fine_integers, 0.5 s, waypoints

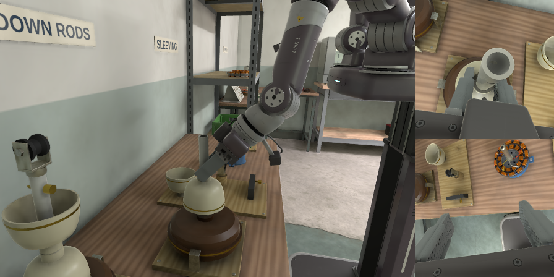R 326 -97 341, 42 36 -84, 5 -93 -37, 94. L 502 495 189, 67 -1 -74, -1 -100 0, 31. Base. Camera 380 1027 431, 20 -93 -29, -98 -22 1
32602,-9726,34065,-26918,437,-6020,9400,50210,49534,18896,29278,-194,11303,3112,0,0,0

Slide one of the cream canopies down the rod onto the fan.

32597,-9735,34057,-26911,436,-6035,9400,50111,49544,15117,29308,-170,11322,2652,-19,24,0
